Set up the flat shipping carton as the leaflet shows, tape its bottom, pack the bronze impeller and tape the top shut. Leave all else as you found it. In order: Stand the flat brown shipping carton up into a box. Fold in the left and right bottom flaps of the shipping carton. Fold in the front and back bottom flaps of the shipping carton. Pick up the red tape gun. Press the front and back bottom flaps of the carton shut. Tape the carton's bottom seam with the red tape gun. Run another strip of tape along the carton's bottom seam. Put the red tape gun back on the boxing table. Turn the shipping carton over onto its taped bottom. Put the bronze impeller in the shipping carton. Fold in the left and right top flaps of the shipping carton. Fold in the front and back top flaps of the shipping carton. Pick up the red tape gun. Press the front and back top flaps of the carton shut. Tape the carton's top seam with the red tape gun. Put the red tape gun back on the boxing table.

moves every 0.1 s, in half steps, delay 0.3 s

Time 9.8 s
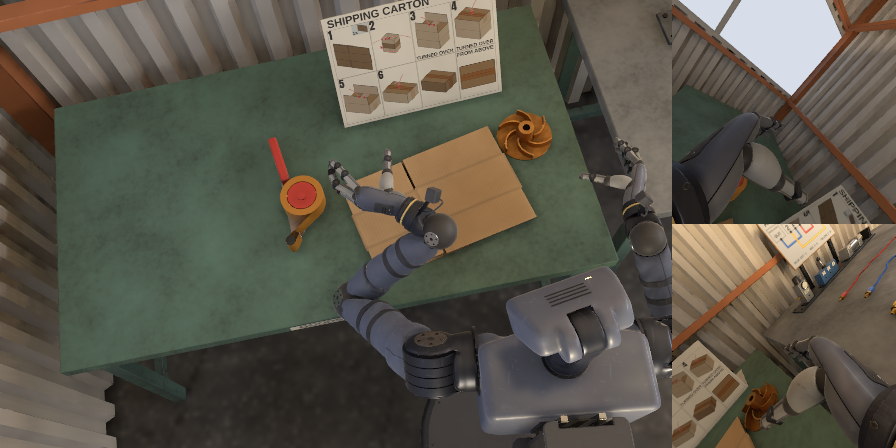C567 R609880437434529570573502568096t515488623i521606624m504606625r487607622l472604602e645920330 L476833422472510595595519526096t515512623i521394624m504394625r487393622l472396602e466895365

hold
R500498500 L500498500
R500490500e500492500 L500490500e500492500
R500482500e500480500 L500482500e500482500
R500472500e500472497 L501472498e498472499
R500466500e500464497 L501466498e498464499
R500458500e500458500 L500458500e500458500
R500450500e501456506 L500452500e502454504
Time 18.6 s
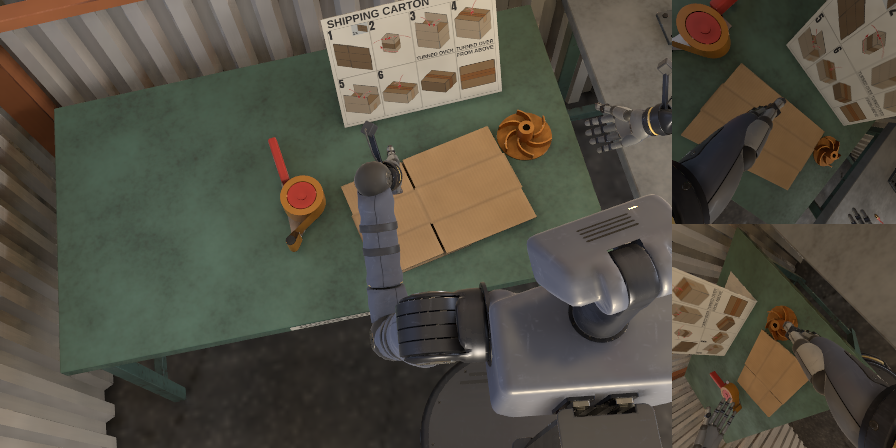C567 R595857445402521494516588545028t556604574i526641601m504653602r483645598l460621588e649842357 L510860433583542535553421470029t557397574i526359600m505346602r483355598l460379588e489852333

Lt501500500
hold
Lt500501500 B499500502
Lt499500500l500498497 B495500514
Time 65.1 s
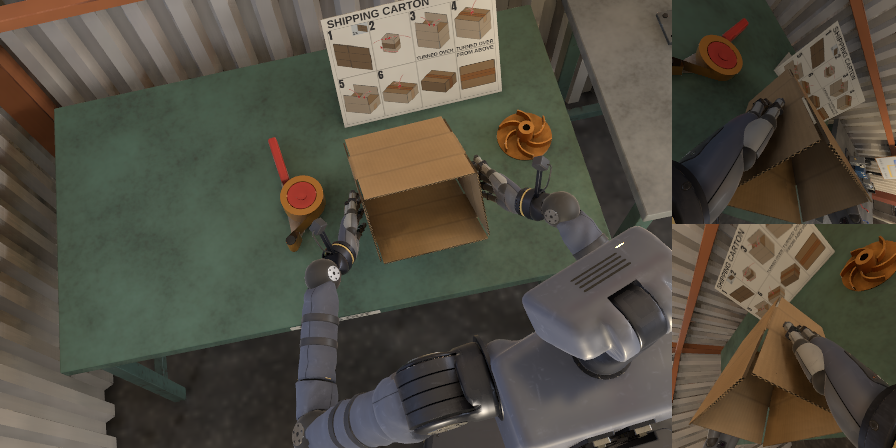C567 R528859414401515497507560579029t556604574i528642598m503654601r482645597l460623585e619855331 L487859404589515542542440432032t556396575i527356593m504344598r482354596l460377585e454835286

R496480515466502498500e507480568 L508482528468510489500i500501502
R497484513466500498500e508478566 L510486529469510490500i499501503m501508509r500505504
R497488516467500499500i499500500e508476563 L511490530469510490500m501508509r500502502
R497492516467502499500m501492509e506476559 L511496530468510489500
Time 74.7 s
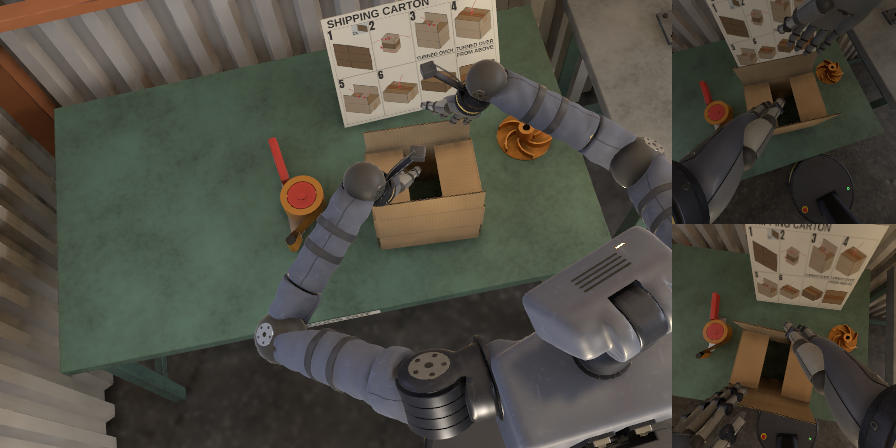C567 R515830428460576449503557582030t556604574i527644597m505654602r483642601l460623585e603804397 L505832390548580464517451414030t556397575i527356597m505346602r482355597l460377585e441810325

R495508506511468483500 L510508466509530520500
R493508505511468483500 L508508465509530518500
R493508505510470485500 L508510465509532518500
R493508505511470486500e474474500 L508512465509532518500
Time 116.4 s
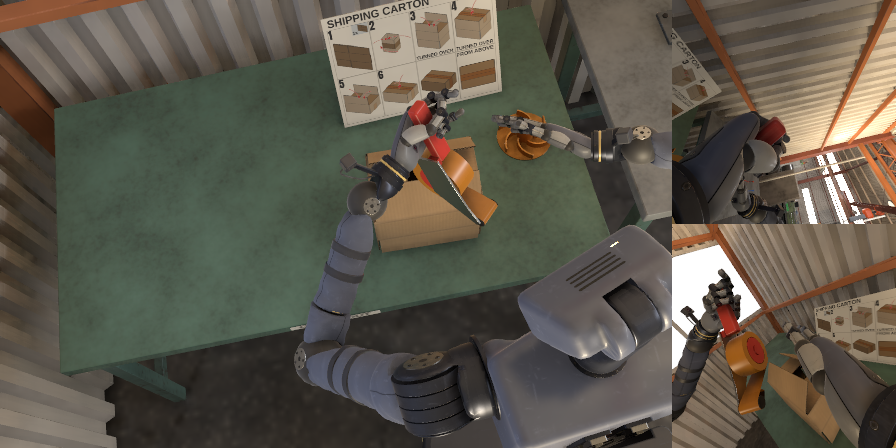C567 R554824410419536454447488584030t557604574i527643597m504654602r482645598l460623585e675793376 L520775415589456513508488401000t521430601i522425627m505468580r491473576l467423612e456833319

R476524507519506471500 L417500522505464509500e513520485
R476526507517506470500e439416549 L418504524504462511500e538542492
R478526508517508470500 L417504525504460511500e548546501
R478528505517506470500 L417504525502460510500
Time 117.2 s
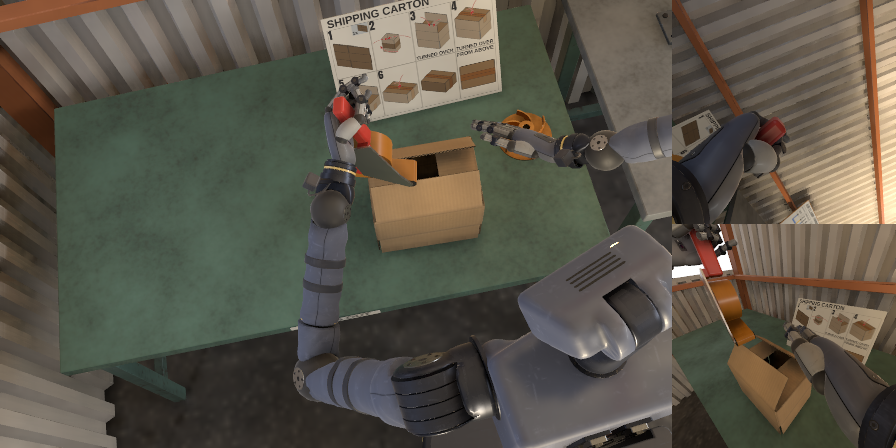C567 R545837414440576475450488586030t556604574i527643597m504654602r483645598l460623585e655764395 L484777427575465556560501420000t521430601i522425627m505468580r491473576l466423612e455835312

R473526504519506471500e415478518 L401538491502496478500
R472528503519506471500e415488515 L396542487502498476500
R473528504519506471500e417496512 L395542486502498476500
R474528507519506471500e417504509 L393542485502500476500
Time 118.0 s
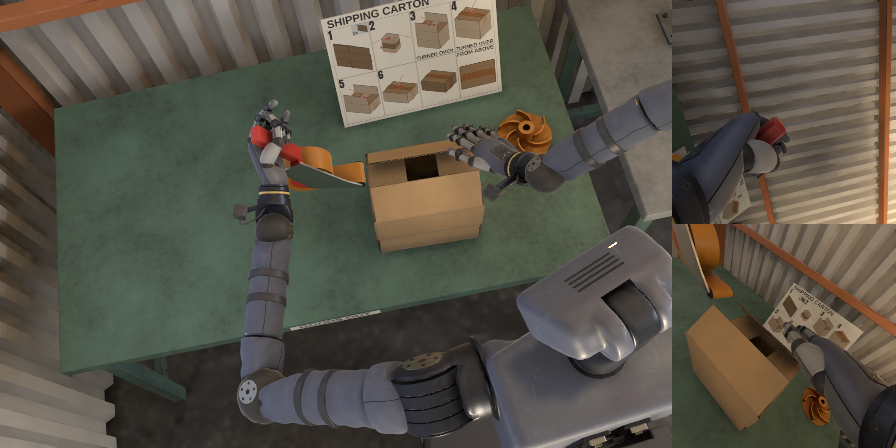C567 R535850418477597503453487587030t556604574i527643597m504654602r483645598l460623585e621755403 L441792426556447564568487428000t521430601i522425627m505468580r491473576l466423612e435813300

R493522496506502492500e477528502 L467548496500500487500
R500520497503500497500e495528503 L491550498500500490500
R504520495e505530504 L503552500499500492500
R504518495e507530504 L504554501499500494500
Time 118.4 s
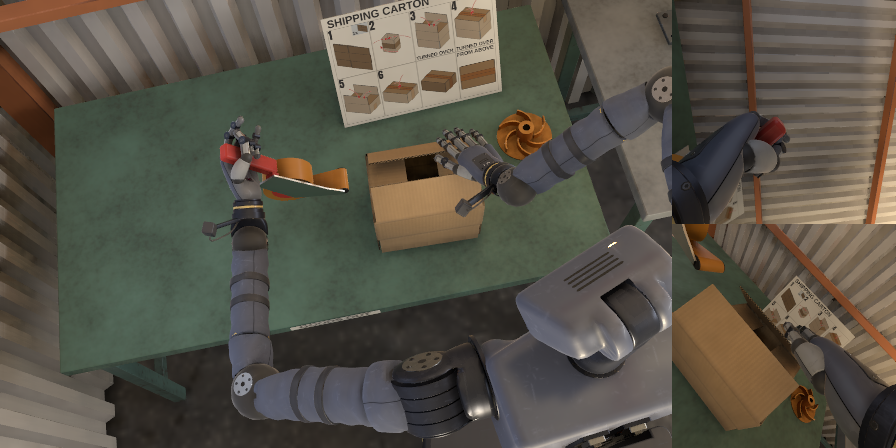C567 R531856418493599512454486588030t556604574i527643597m504654602r483645598l460623585e608760405 L425802425548439562566478428000t521430601i522425627m505468580r491473576l466423612e433809302

R501518496e510534503 L500554500499500494500
R499518494e506532502 L500552500501500493500
R501520496e506530502 L503554500499500492500
R501518496e507532501 L503552500501500493500e512508510
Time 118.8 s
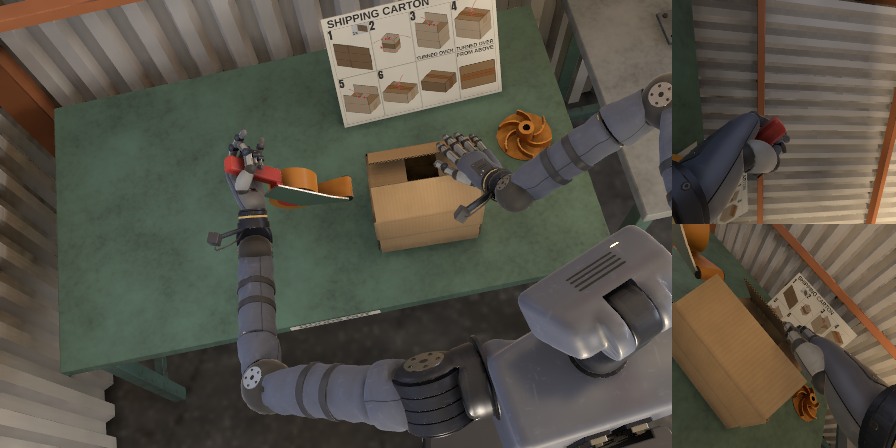C567 R531860418493599512454486587030t556604574i527643597m504654602r483645598l460623585e608766405 L424814425546437562565475428000t521430601i522425627m505468580r491473576l466422612e435814304

R504524495503500503500e510540500 L503544500499500494500e516522516
R503526497509500505500e508546499 L502530501
R500528500516502508500e505554497 L500518500500498497500
R497534500521500512500e505564494 L500506500
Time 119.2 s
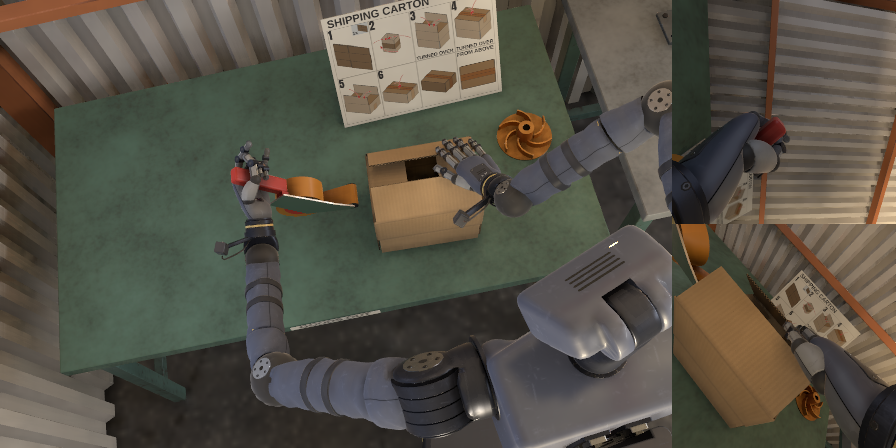C567 R531864417493599513454485587030t556604574i527644596m504654602r483645598l460623585e610773406 L424825424543434562563473427000t521430601i522425627m505468580r491473576l466422612e439818308

R497538500523500513500t499500501e509576489 L500500500500500497500
R500542500524500512500e509576486
R500542497518500510500t499500501e506568484
R501544496511498506500t501499502e510562482
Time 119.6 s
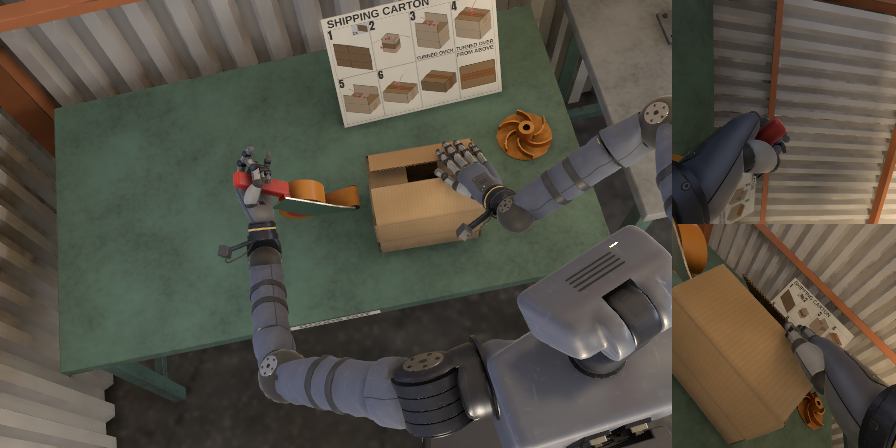C567 R530870418486596526456471585029t555604573i527644596m504654602r483645598l460623585e612784405 L424829424542434562564473428000t521430601i522425627m505468580r491473577l466422612e441821310

R501542496506498502500i500498502e508552484
R502540494t504497502
R501536496501500498500t503498502
R503536497t503498502
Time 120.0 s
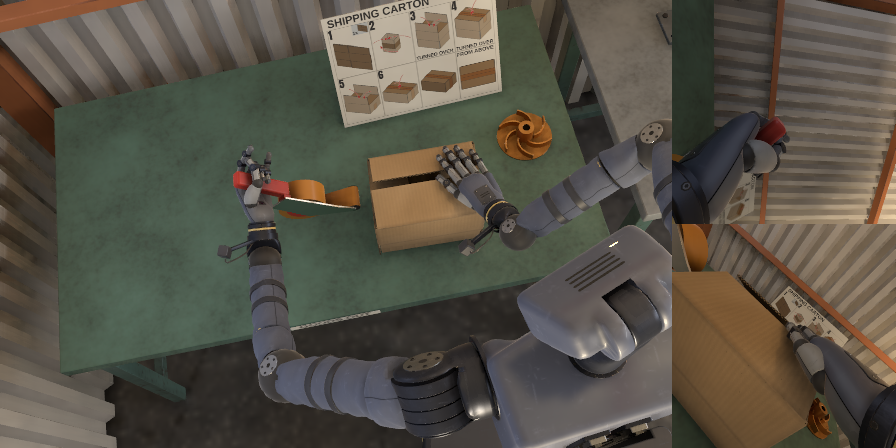C567 R529878418480591537458458581028t553605574i527644596m504654602r483645598l460623585e614798402 L424829424542434562563472428000t521430601i522425627m505468580r491473577l466422612e441821310

R503534497t503498502m500501499
R503528497t503498502i500497504
R503522497t502498502i499496504m500500499
Ri499496505m500499501r500498502l500499502 L500498503
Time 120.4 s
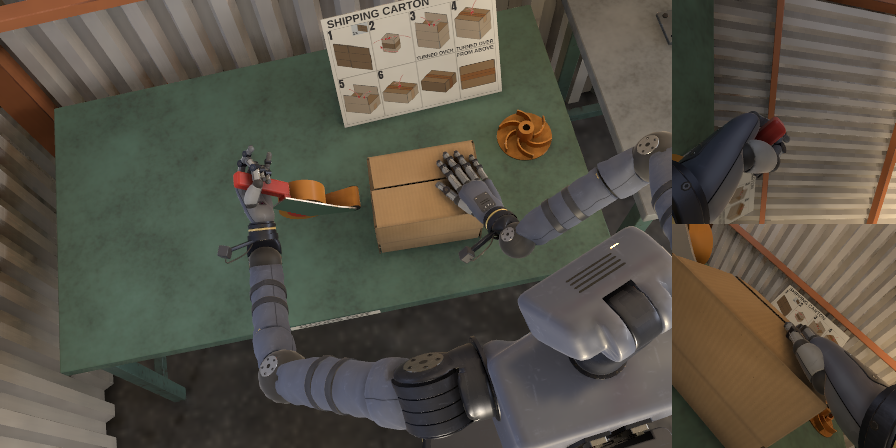C567 R529883418480590539459456580030t555605574i527645595m504655601r482646596l460623584e613805399 L424829424542434562563472428000t521430601i522425627m505468580r491473577l466422612e441821310

Rt505497502i499496505r500498503
Rm500497503r500497503
Ri499495505l501500500
Rt503498501m500496504r500497503l500499501
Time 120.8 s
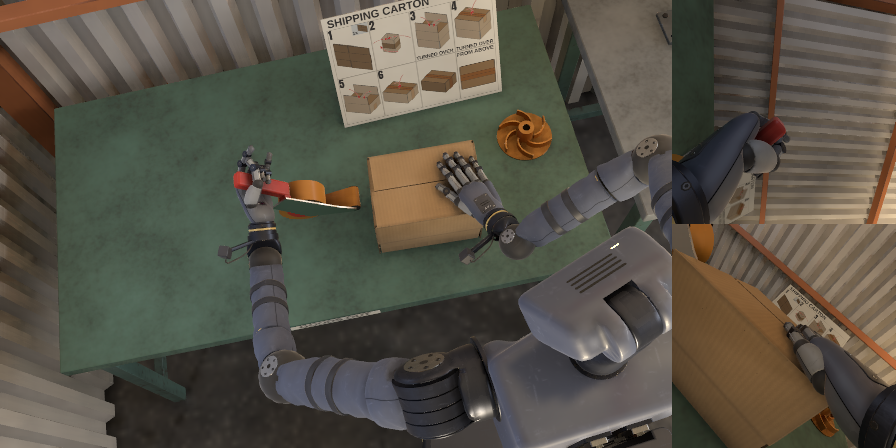C567 R529884418479590539459456580031t555604574i527645595m504656599r483646596l460624584e613806399 L424829424542434562563472428000t521430601i522425627m505468580r491473577l466422612e441821310

Rt504497501i499496505
Rt504498501i499496505l500499500 L499500507
Rr499497504
Rt503498501m500496504l500499501 Ll500498500
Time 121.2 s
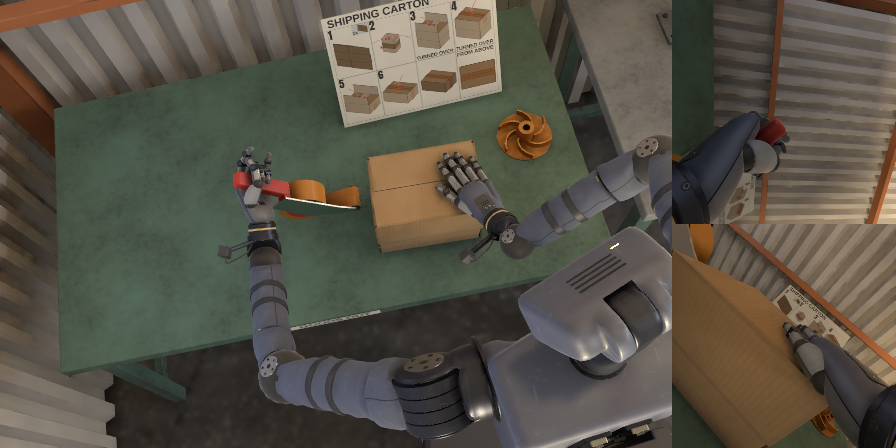C567 R529884418479589539459455579030t556604575i527644596m504654600r483646596l460623585e613806399 L424829424542434562563472428000t521430601i522425627m505468580r491473577l466422612e441821310

Ll500497500
Rm500496505r500497503 Ll501497499
Ri499495505m500496505
Rt504498501e510520490 Ll500497499
Rr500497503e529542480 Ll499495499
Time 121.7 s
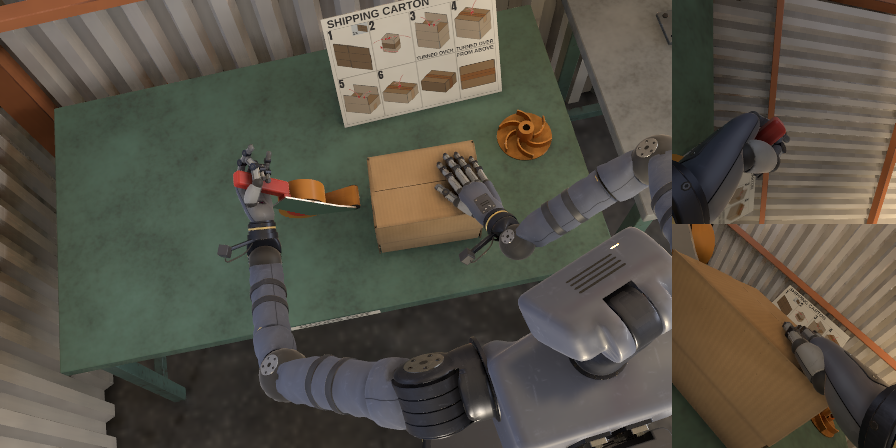C567 R529884418479589540459455579030t557603574i527644597m504654601r482646597l460623585e613806399 L424829425542434562563472428000t521430600i522425627m505468580r491473577l466420612e442821311

Rt502499501e540558471 L500498503
R503518497r500497504e540560463
Rt499500501m501496505e536560460
Rt500500501e533558457 Ll501497499
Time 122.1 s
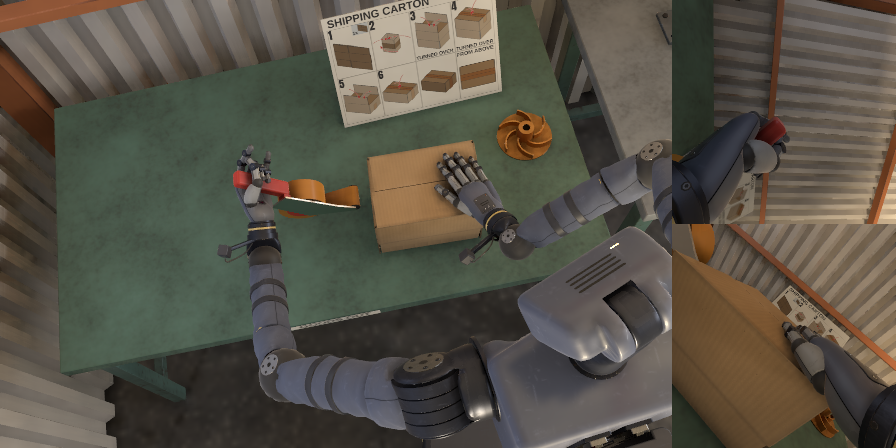C567 R529884418479589540459455579031t558603575i527643597m504654601r482645597l460622585e616810397 L424829425542434562563472428000t521430601i522425627m505468580r491473577l467421612e442821311

Rr500497503e528558453
Rr501496503e524554449 Ll501496499
Rt499500501e519554446
Re515552445
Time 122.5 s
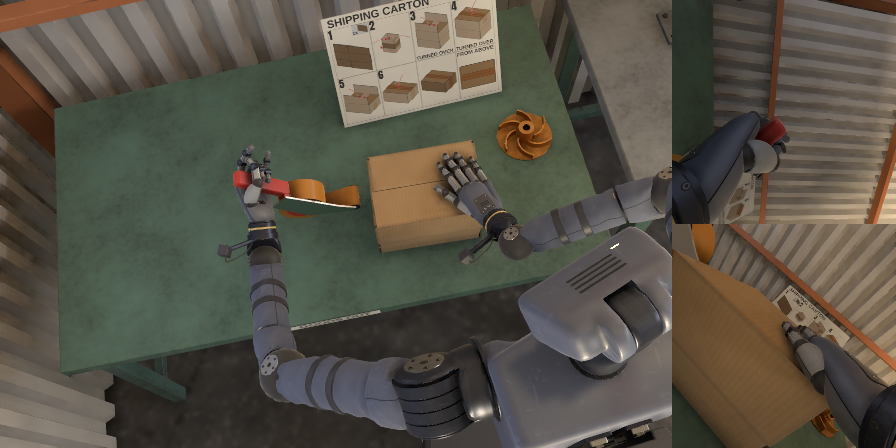C567 R529884418479589540459455579030t558603574i526643597m504654601r482645597l460622586e624822389 L424829425542434562563472428000t521430600i522425627m505468580r491473577l466418611e442821311

Rt498500501i500496505r501497503e510550441
Rt499500501r501498503l500501500e504548439
Rt498500501e502542444
Rm502496505 Ll500497499
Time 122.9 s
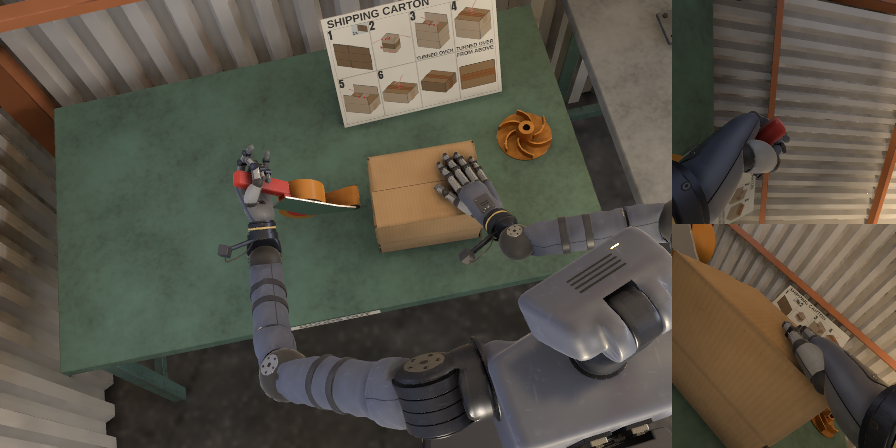C567 R529884418479589540459455579030t557603574i526643597m504654602r482644597l460622586e629833378 L424829425542434562563472428000t521430600i522425627m505468580r491473577l467416611e442821311

Ri500496504r501497504
Rt498500502i500496505m502495505 Ll501496499
Ri500496504m502494506
Rr501496504 Ll501495499
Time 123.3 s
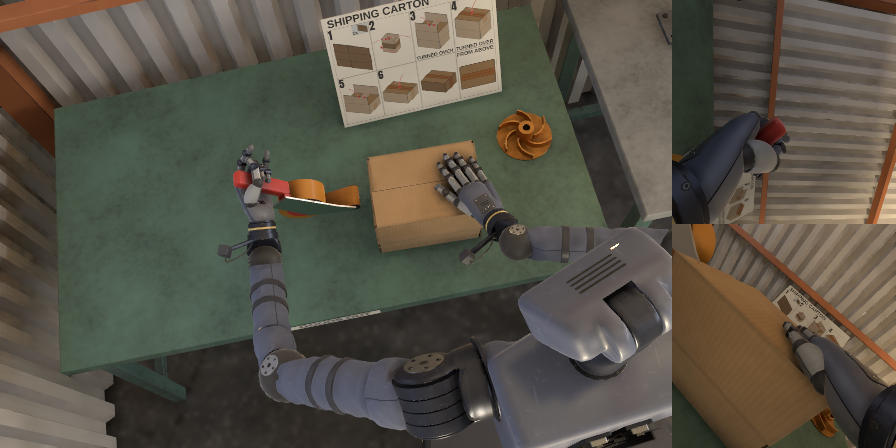C567 R529884418479589540459455579030t556604574i526644597m504654601r482645597l460623585e629841368 L424829425542434562563472428000t521430600i522425627m505468580r491473577l468416611e442821311

Rt500499501i500492508m502495505 L503502500
R504520498i501497503 L508510496498498496500
Rt499500501m501496503 L516514493499498494500
Ri500498501m501497503r500498502 L525512492501498493500
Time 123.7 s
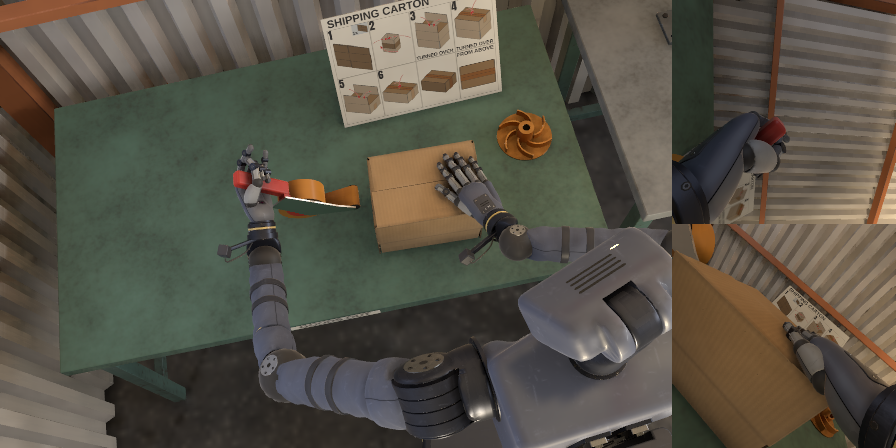C567 R529884418479589540459455579029t556604575i526643598m504653602r482645598l460623585e629841367 L424829425542434562563472428000t521430600i522425627m505468580r491473577l468412610e442821311

Ri500498501 L531504494
Ri500497501r500498502 L533492501
Rt500499501i500497501m500496504 L529486506
Ri500497501m500496504r500498503 L523488506
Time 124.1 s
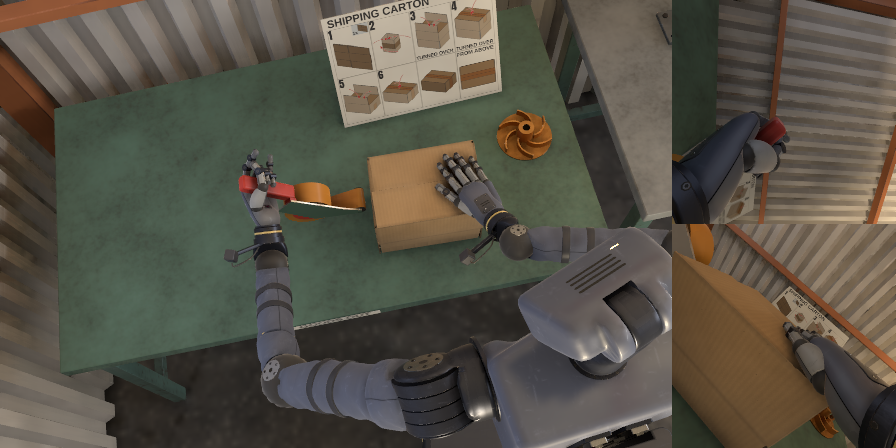C567 R529884418479589540459454579028t556604574i527642598m505652602r483644598l460623585e630841367 L427831423539433562563471428000t521430600i522425627m505468580r491473577l469412610e442823308

Rt500499501i500496502 L521494507
Rm500495506 L516496506
Rt500499501i500497502m500496505r500498502
R503518500t500499501i500498502m500495506 L509500508500500487500
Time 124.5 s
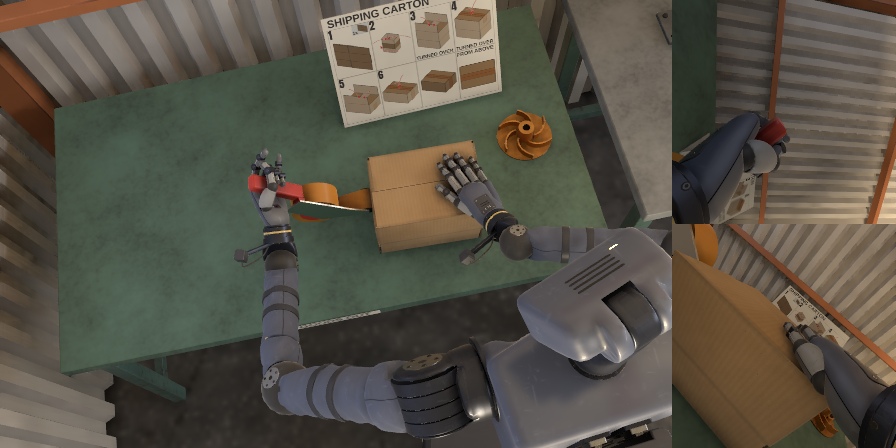C567 R529884418479589540459455579029t555604574i527643596m505653601r482645597l460623585e630841367 L432829422541433563564472429000t521430601i522426627m505468580r491473577l469412610e442824305

R503518500t499500501i500498503m500495505
Rt500499501r500497503 L508500506
Ri500497504 L509498505
Rt501499501i500497504m500495506 L509492505
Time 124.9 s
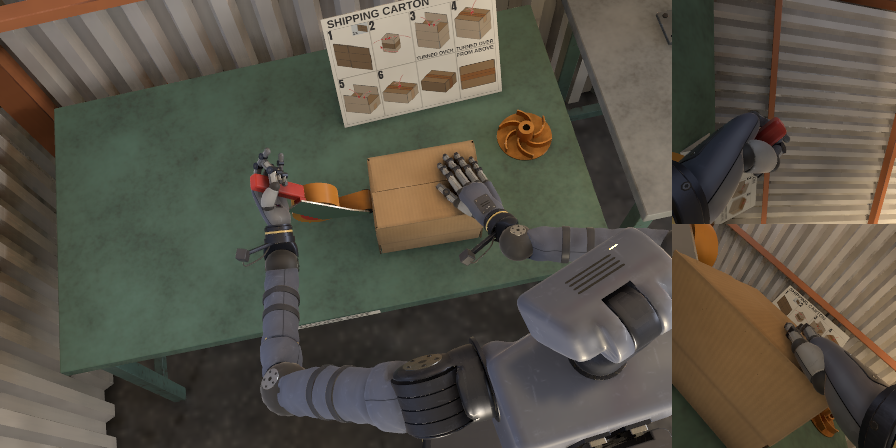C567 R529884418479589540459455579028t553604574i527642595m505654601r482645597l460623585e630841367 L433829422542434562564473428000t521430601i522426627m505468580r491473577l469412610e442824305

Ri500497505 L508484506
R501518498t503499501m499495506r500497504 L505476504
Rt502499501 L505472504
Ri500497504 L506472505
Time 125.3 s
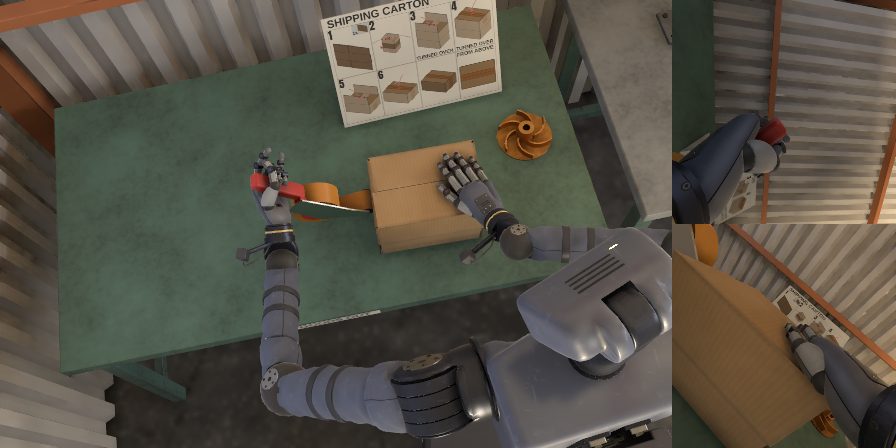C567 R529884418479589540459455579029t552604574i527643596m505654601r482645597l460623585e630841367 L433828422542434562564473428000t521430601i522426627m505468580r491473577l469412610e442824305

Rt503499500r501497503 L505474507
L501480506500500490500
Rr501498502 L501480506499500494500
Rt503498501i501497503r501497503 L499478504499498502500
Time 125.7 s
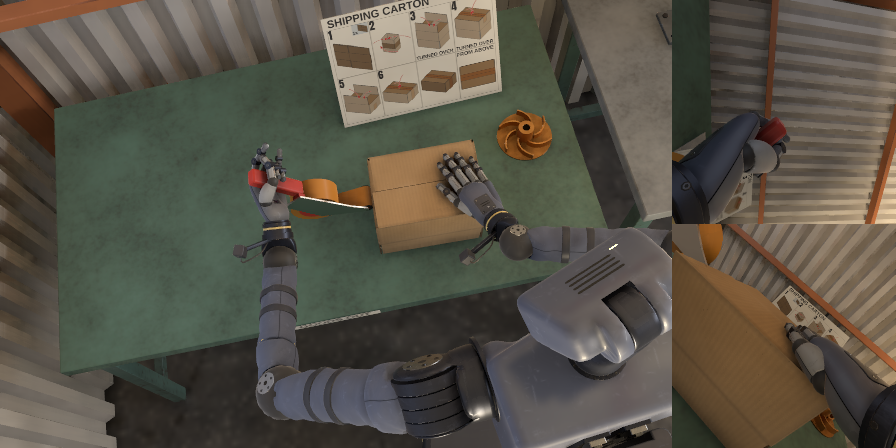C567 R529884418479589540459455579029t553605575i526643597m504654602r482645597l460623585e630841367 L433823422542434562564473428000t521430601i522426627m505468580r491473577l469412610e441822303

L505470504498498506500
L515462504498498509500
Rm499494506 L526460506497500510500
Rt503498500 L535462508497500513500
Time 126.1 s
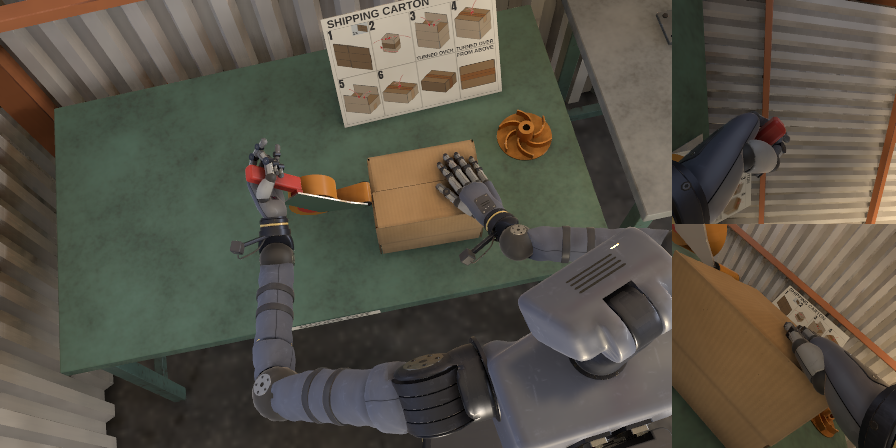C567 R530884418479589540459455579029t555604574i527643597m505654602r483645597l460623585e630841367 L433819423544436563565475428000t521430600i522425627m505468580r491473577l469412610e439820302

Ri500497503 L539466509497500513500
Rt504498500 L543470507498500512500
Rt506498500 L543480507498500512500e501502498
Rt500500501r500497504 L538494508497500513500
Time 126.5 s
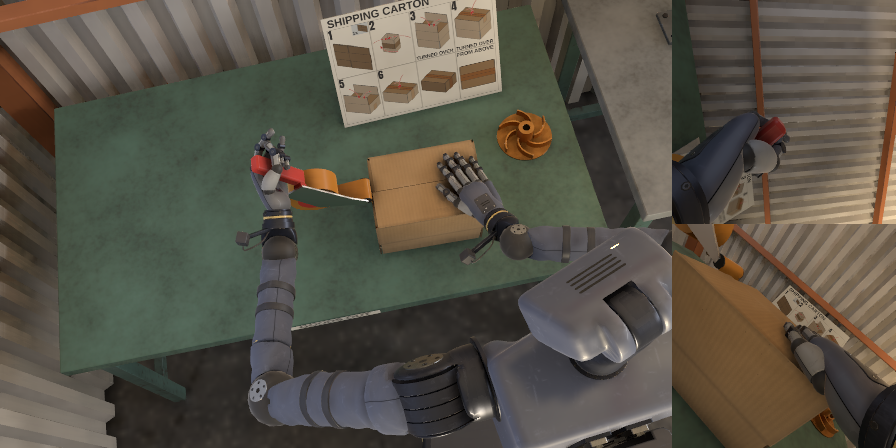C567 R530884418479589540459455579029t555604574i527643597m505653602r483645597l460623585e630841367 L440811423550441564568481429000t521430600i522425627m505468580r491473577l469412610e438818300

Ri499497504 L525504508498500512500
Rt497500502 L510514503498500509500
Rt500499501r500497503 L506516502498500506500
Rt499500501r500498503 L512510505498500506500
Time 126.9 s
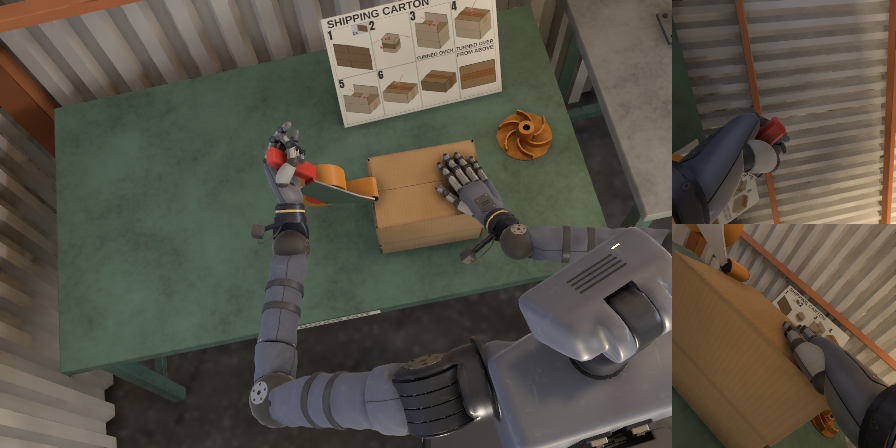C567 R530884418479589540459455579030t557603574i527643597m505653602r483645597l460623585e630841368 L448808424555447564569486429000t521430600i522425627m505468580r491473577l469412610e438819300

Ri500497503 L525502508498500509500
Rt499500501 L536496509498500512500
Rt498500501r501497503 L542496509498500512500
R503518500t497500501 L544494510498500512500
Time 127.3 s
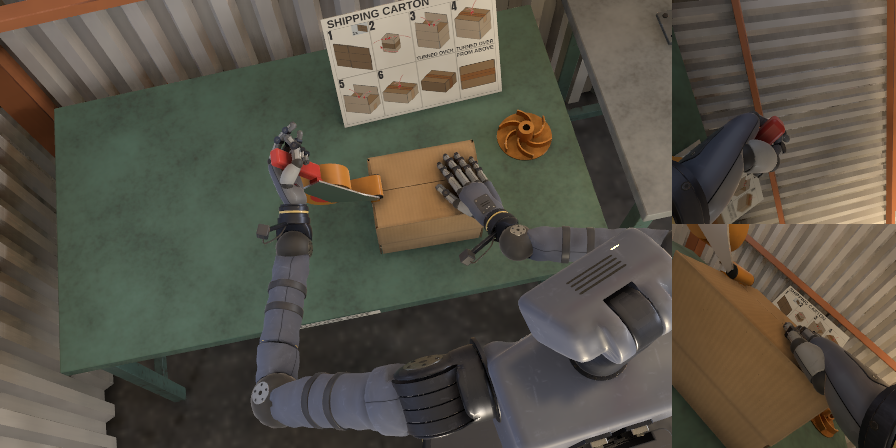C567 R529884418479589540459455579030t555603574i526644597m504653602r482645597l460623585e630841367 L451809424557449564570488429000t522429600i522425627m505468580r491472577l469412610e439820300

R503512500i501497503r501498502 L541496510498500512500
R503498500t499500500 L531496507498500512500
R503480500r501497502 L517498504
R501458498t499501500i500498503
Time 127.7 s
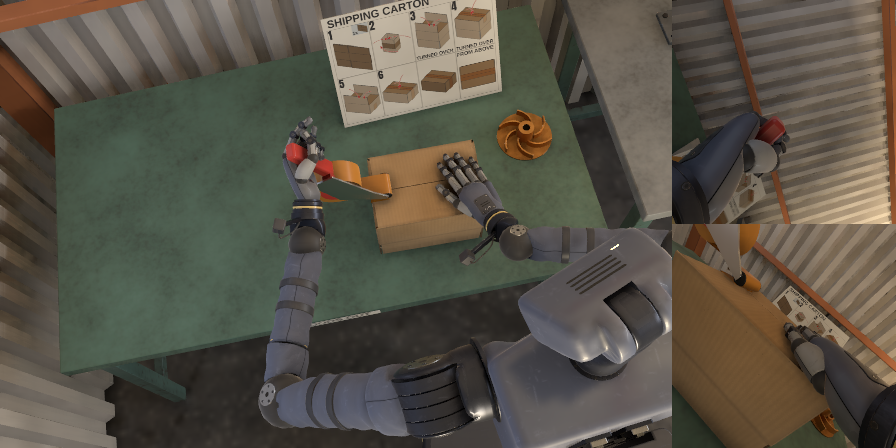C567 R529884418479589540459455579029t554604575i526643597m504653602r482645597l460623585e629841367 L460807426560453565570492429000t522429600i522425627m505468580r491472577l469412610e441823300

R498450483t502500500i500501500m500497504r500501499 L503502500
R497462456500500500500t501501500i500502498m500504497
R497484425502498501500t502500499m500505495r499502498
R496498404i500502497m500504495e502522463
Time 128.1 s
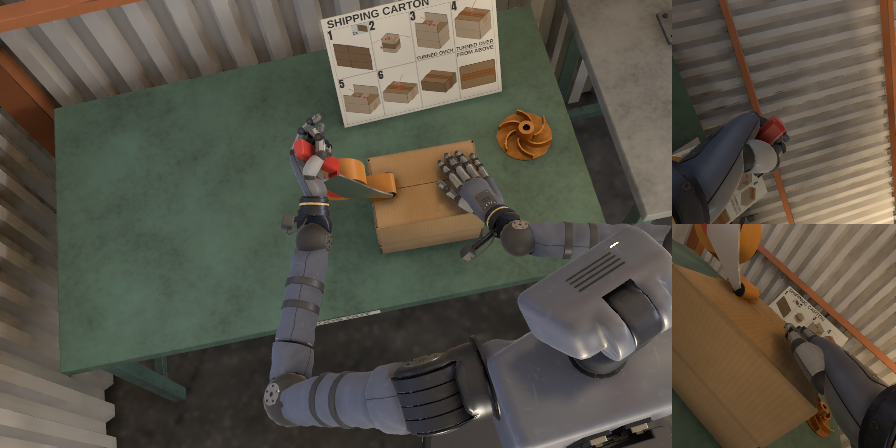C567 R530878417480590538458457580025t553604575i527641600m504648607r483642600l460623585e630840369 L463806426561455565570493429000t522429600i522425627m505468580r491472577l469412610e443826300

R497510407502498501500t501500500i500503497m500502497e501522462
R498524431t499500500e498518465
R499538457t501499500i500502497m500503496e497514472
R500548482t501500500i500502497e498510480
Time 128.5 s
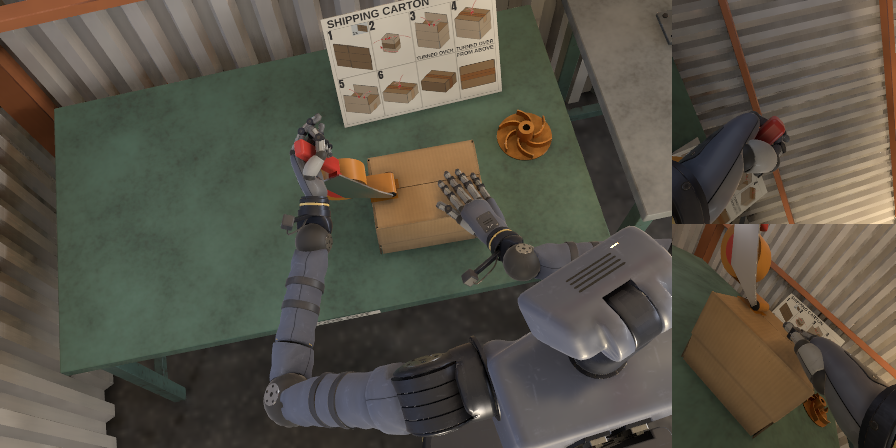C567 R529875401479590538457456579027t555604574i527641600m504651605r482644597l460623585e631843364 L463806426561455565570493429000t522429600i522425627m505468580r491472577l469412610e443826300

R501548496t501500500i500500499e499506489
R502538501 L502502501
R502528501i500499501m501500500r500499501
R503522500m501499501r501499502l500499501 L500502503499500504500
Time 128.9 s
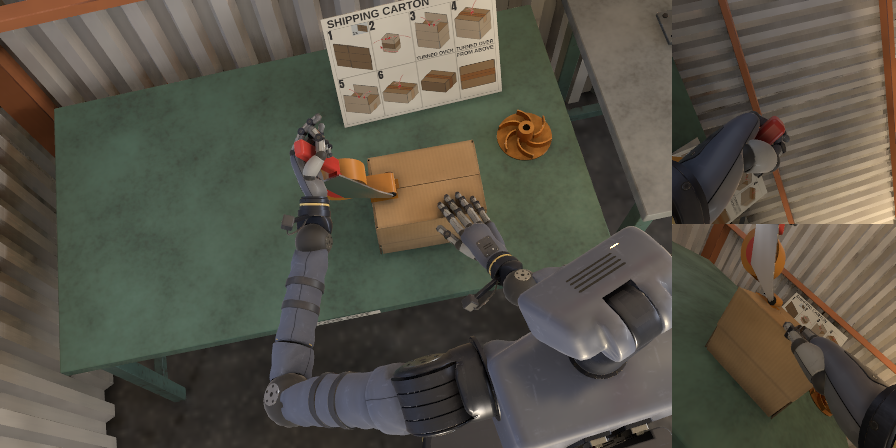C567 R529883393479590539457456579029t556604574i527644596m504652604r482645597l460623585e631846358 L463806426561455565570493429000t522429600i522425627m505468580r491472577l469412610e443826300

Rt501500500i500499502m501499501r501499502l500499501
Ri500498503r501498503
Ri500497504m502498501l500498502
R502516501m502498501 L509500502499500507500
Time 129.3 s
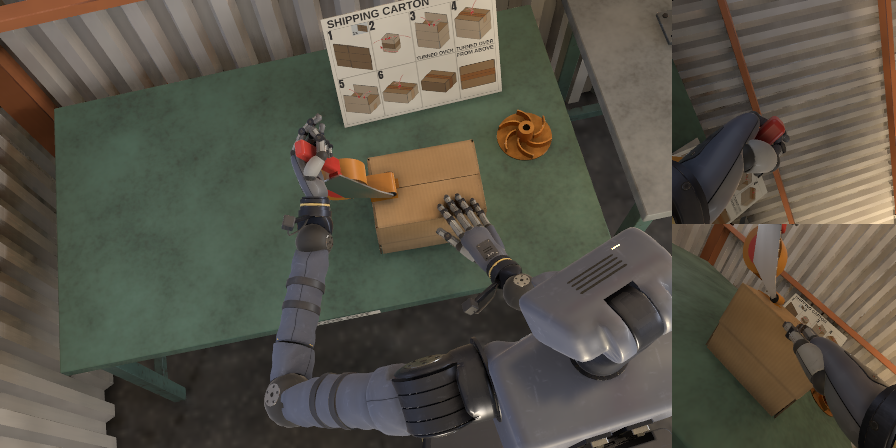C567 R528885393478588541458453578032t556604574i527646594m503656599r482647595l460624583e631847356 L463806426561455565570493429000t522429600i522425627m505468580r491472577l469412610e443826300

Rt498500500m502497502r500497504 L526496506497500510500
Ri500496505m502497502r500496504l500497503 L548492511493500515500
Rt499500500i500495505m502496503r501495506 L568490518492500519500
Ri500495506m502498501l500497504 L581486518494500523500
